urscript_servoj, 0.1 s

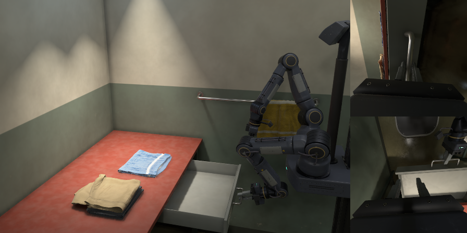R joints -19 27 -2 125 -39 33 50, 382 -128 972, 14 0 -99, 0 100 0, 41. L joints -6 106 -5 113 12 -108 82, 408 95 744, 94 -1 -33, -33 0 -94, 15. Torso joints 585. Base. Camera 282 1780 1768, 27 -91 -32, -96 -28 -2
servoj([-0.3353, 0.4632, -0.0436, 2.1765, -0.6890, 0.5743, 0.8670]) # right
rq_move(160) # right
servoj([-0.1101, 1.8431, -0.0898, 1.9640, 0.2170, -1.8889, 1.4331]) # left
rq_move(219) # left
set_torso([0.585])
set_base([0.000, 0.000, 0.0000])

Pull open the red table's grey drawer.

servoj([-0.3333, 0.4660, -0.0430, 2.1732, -0.6878, 0.5749, 0.8647]) # right
servoj([-0.1113, 1.8361, -0.0859, 1.9656, 0.2202, -1.8763, 1.4272]) # left
rq_move(176) # left
set_base([0.000, 0.000, 0.0001])
